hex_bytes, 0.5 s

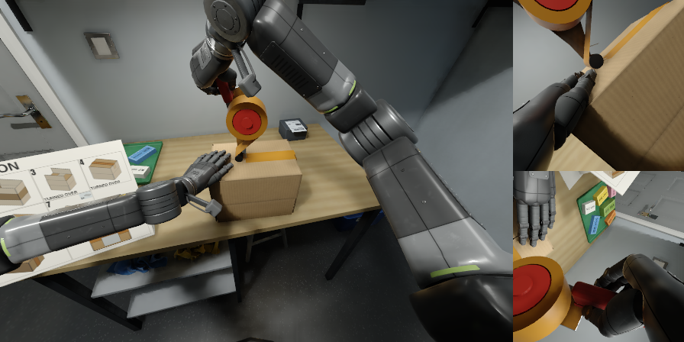R -75 155 490, 22 55 80, -93 36 1, 12, tips 22 33 124, 21 63 126, 4 55 124, -11 49 119, -26 58 108. L -115 423 412, 14 89 43, -28 45 -85, 29, tips 51 -105 74, 27 -144 96, 4 -154 102, -18 -145 97, -40 -123 85. Base. Head -15 38. Camera 558, 1 66 75, 100 -1 0

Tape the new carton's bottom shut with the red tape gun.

7EB430899532894B66FFF7D07F67FC7FA80C7FA8008008007FF8168047F77E87FC8027FC804800800800DBB7F780B80980C7F87F6800800800800800800800800800800800800800800
